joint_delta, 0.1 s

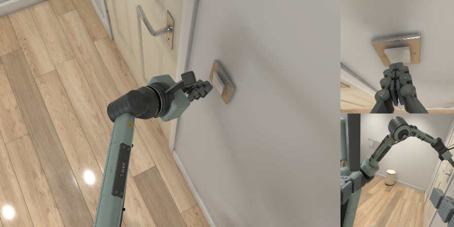R joints 66 35 -7 105 -40 85 -17, 375 -111 1226, -32 95 -7, 95 32 -2, 116. L joints 151 -6 122 87 78 54 110, 645 502 1155, 80 11 -59, 13 -99 0, 0. Torso joints 265. Camera 391 232 1867, 20 32 -93, 89 -46 3

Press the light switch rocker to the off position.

L495501499490498502508500
